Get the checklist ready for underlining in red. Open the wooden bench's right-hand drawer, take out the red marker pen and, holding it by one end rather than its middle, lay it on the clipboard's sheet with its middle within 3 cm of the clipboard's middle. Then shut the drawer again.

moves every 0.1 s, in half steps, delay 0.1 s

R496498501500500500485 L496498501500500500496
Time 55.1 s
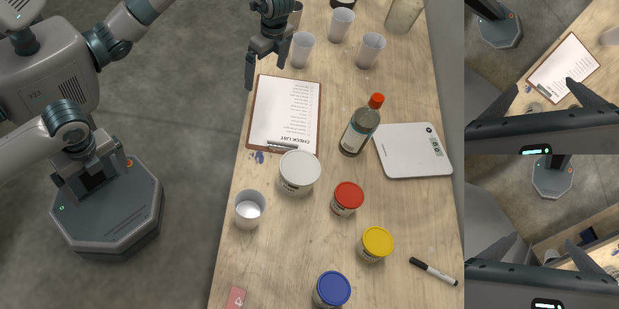C558 R429716360500600500574500568128e355671324 L535716457500600500573500568128e492657530

R503506501501500497500 L494500506
R511516500504502494471 L490504518499500498493
R529538498511506488500 L483510542498500494500
R548562498516510480485 L474520566497500492495
R566584500520514474500 L466528590495502491500
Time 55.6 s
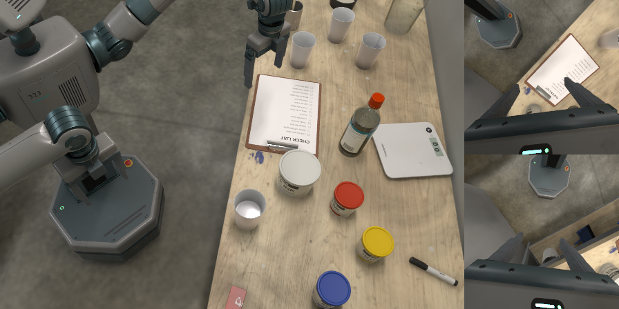C558 R432720360504600504575494566085e355674323 L534718461502600499573499568115e491658534

R578598500523516469484 L459536606495502491491
R578596500525516468500e493592467 L457538602495502491500
R571586498522514471500 L459538589495502491500
R563574497520514474500 L461534575495502491500
R545558497514510480500 L469526555
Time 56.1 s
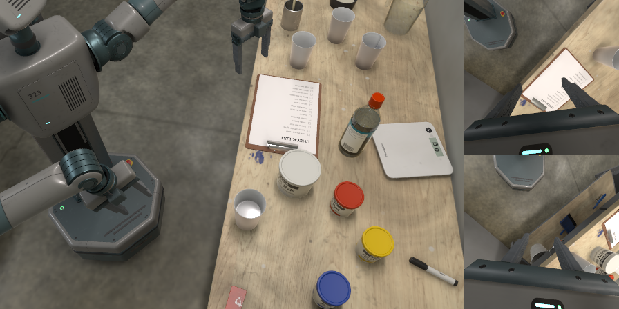C558 R448740360526595518578468554067e354692316 L526726482509599494574497567106e488679559

R527534499509506488500 L480514533e495546527
R508510499 L490504514500500500500e481482513
Le467438509
Le462428507
Le462424501
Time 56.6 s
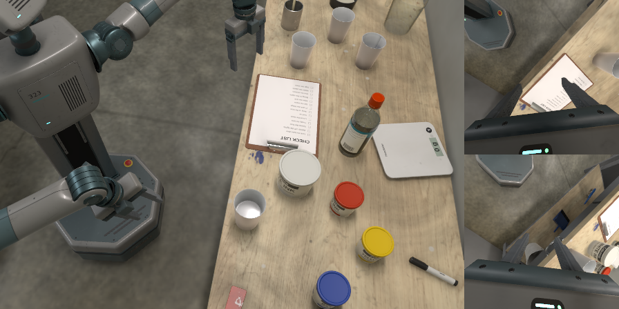C558 R453746360533592522577460550067e354700314 L523729487511599493575497567106e485689567

L498498501e462422494
R502502499501502497485 L497500503500500500486e459426497
R521526499507504491500 L481514517495500498500e445448519
R542552498515508482500 L463528534490500495500e427470545
R561574498519512476492 L447544537485500495489e416490561
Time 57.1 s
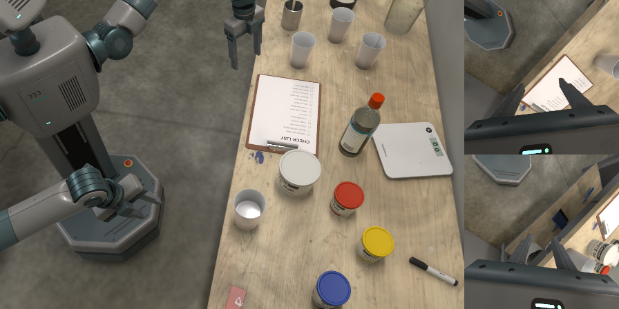C558 R456748360535590524577457548052e353701313 L522730489511599492574497567092e476673568

R571588498524516471500 L436554516480500497500e429510557
R582596497526518465500 L428558481478500499492e459526542
R587604495528518465500 L430554440477498502500
R588604492528518465500 L438546407480498505497
R588604492528518465500 L445538386485496505500
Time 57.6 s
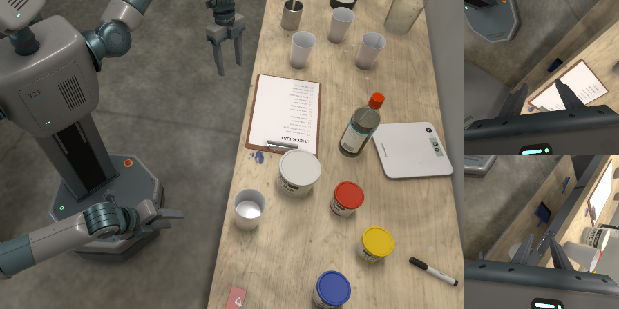C558 R472768359557575534569434529044e353723312 L509742487513596477574506567070e463675579

R583598494526518465500 L453530383488496508500
R573586496523516469500 L459522396492496507500e594536442
R560572496520514472500 L466514410494496506500e582526444
R554562496517514475500 L470510419495494504500e563494438
R549558495515512478500 L470510421495494504500e535436424
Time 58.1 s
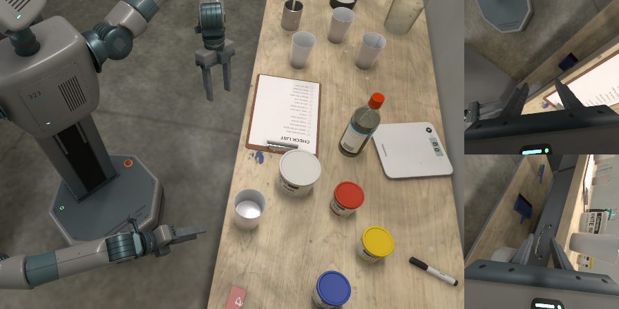C558 R489788358576553538554416508044e354749317 L500748464510595471571514569070e479680569

R547556494514512480500 L469510418497494503500e516392407
R543552496514510480500 L467512412499492503500e512382390
R536544494511510483500 L461514401499490503500e518388362
R527534497511508488500 L454518391501488504500e526406343
R516518498 L445520386505488502500e527416323
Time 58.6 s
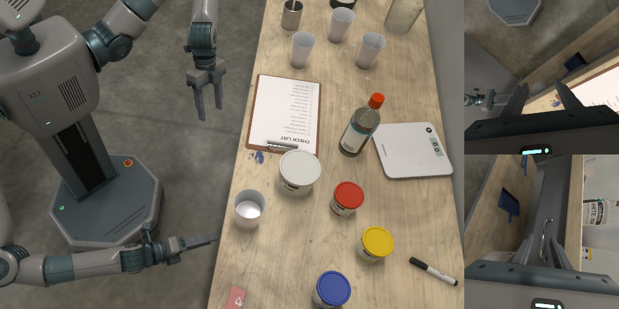C558 R500801357585537537542409495044e357769327 L492752443510595472566515574070e485656541

L436524385507486502500e533446315
R499498498 L430528391511482500500e534470312
L425530399515480499500e534494312
R496496501 L423530414516478498500e525504317
L426528428518480496500e520516334
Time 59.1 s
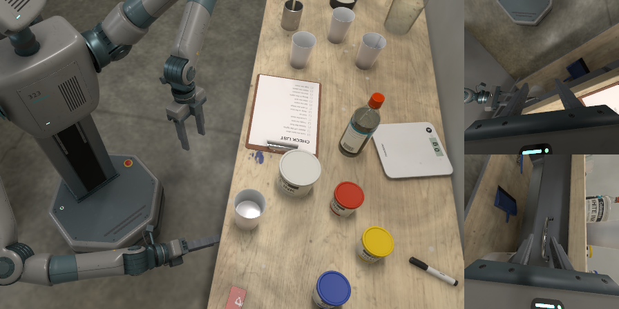C558 R501802357586536536541409493044e358771328 L478758420513598483555507583070e491648501

R496496501499500498500 L439522452514484497500e522532376
R497498503 L455514469510488499500e529546418
L476506487e525538462
Le515524482
hold
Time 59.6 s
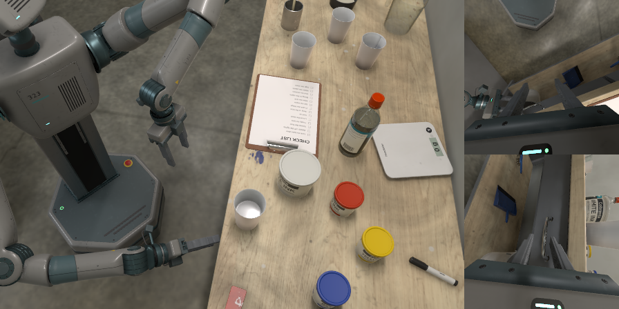C558 R501802357586535536540409493044e358771328 L469762413515599492547500588070e495653484

hold
hold
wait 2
R497496503 L496498501
R497494503
hold
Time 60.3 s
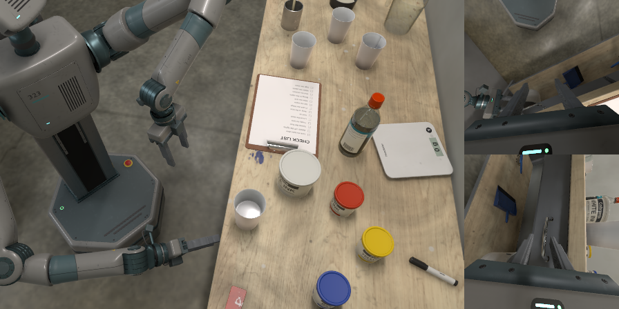C558 R501802357586535536540409493044e358771328 L469762413515599492547500588070e495654484

hold
hold
R499498503500500500497
R506500504
R518502509
R538506517
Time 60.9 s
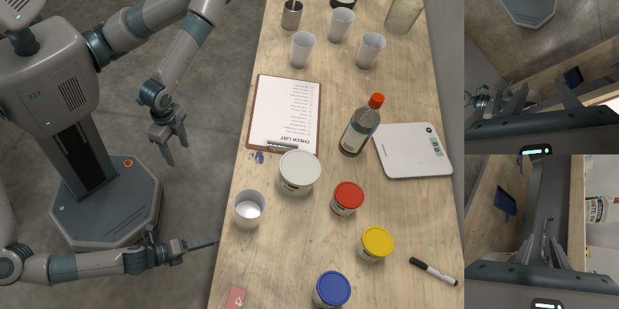C558 R501802357586535536540409493041e359771328 L469761413515599492547500588070e495654484

R554510526500500500497
R563514529
R562512527
R550510521
R532504514
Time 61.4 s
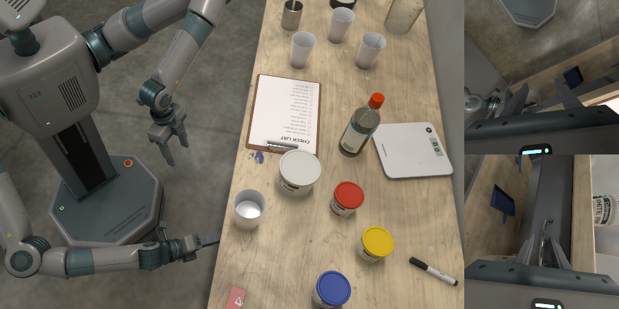C558 R512804362586535537540409493038e369773334 L469762413515599492547500588070e495654484

R516502509
R504498505500500500462
hold
hold
R497496499
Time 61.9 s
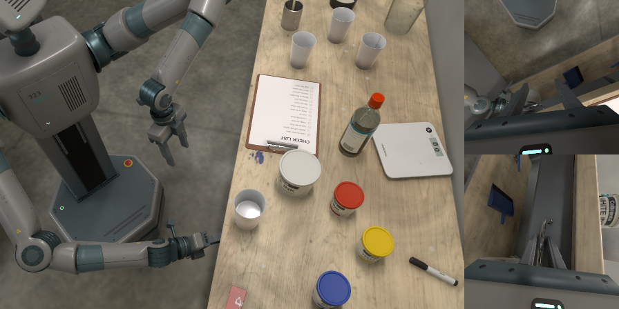C558 R517805364586535537540409493013e374773338 L469762413515599492547500588070e495654484

R496496499
R488496502
R475496502
R454496508
R430496512498500501500
R398496517
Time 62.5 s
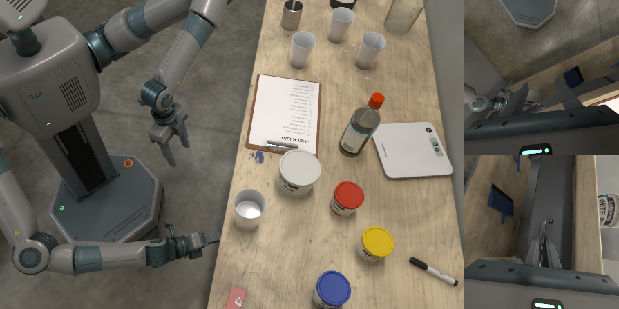C558 R515805364587535536540409492013e372773336 L470762413515599492547501588070e495654484

R376496520
R364498522 L492496503
R362498523
R362498523
R360496524
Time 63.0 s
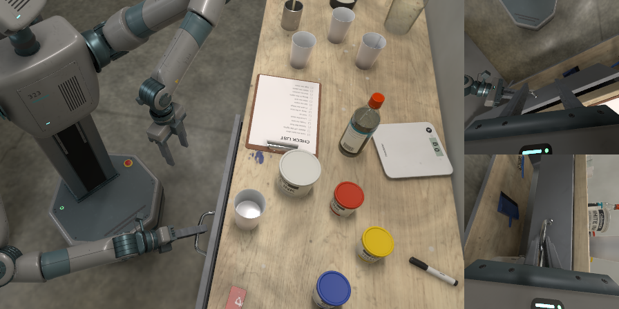C558 R489805368587535535540409492013e350773326 L469761413515599491547501588070e495654484

R360496524 L497498499
R360496524
R360496524
R359496522
R361496521
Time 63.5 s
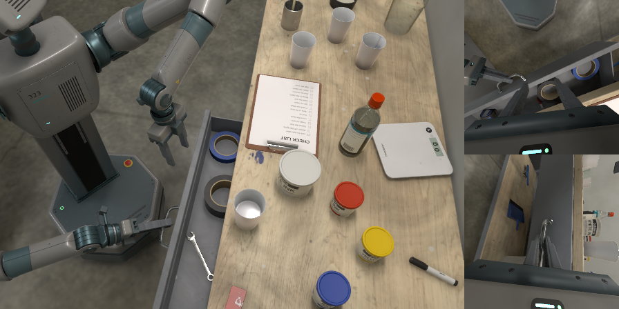C558 R457805374587535535540409492013e316779327 L469761413515599491547501588070e495654484

R361496521
R361496521
R363496520
R367496521
R377496518
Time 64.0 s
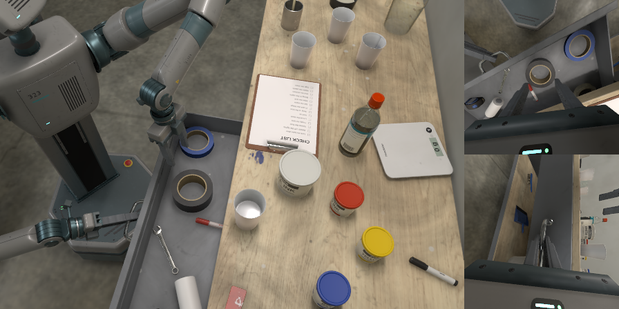C558 R430805378587535536540409492013e293776329 L469761413515599491547501588070e495654484

R393496516
R414496513
R439496508
R461496503
R479496501
